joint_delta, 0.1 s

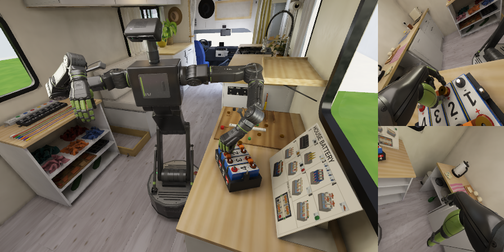R joints 86 63 -46 129 -92 95 -139, 381 -210 382, 0 -1 -100, 92 39 0, 96, tips 15 -12 123, 21 106 124, 4 106 125, -13 107 122, -28 104 102. L joints -41 94 22 101 128 -59 -81, 359 387 134, 1 0 -100, -23 97 0, 10, tips 5 -29 124, 25 -64 125, 6 -45 69, -10 -42 61, -21 -41 56. Torso joints 458. Base. Camera 1005 282 726, -82 -10 -56, -7 100 -7

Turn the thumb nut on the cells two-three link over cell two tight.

R500500500501500500500500t500500500 L501499500500499499500504t510502500i491499500m500500499r500500500l501500499 B500500500
